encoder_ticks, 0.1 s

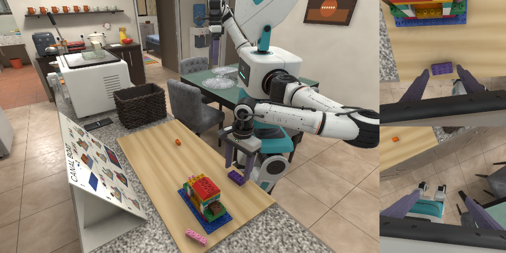R joints 150 36 -99 110 -36 100 -106, 275 -131 333, 0 0 -100, 0 -100 0, 128. L joints 88 109 -85 136 92 -91 63, 245 421 55, 0 0 -100, 59 -81 1, 77. Torso joints 397. Base. Camera 416 982 601, 0 -85 -52, -100 2 -3
3757,2463,917,3297,1642,3180,841,128,3046,3290,1078,3596,3100,1014,2765,77,397,0,0,2048

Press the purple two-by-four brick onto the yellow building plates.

3757,2463,917,3297,1642,3180,841,128,3022,3293,1047,3596,3068,1056,2761,77,397,0,0,2048
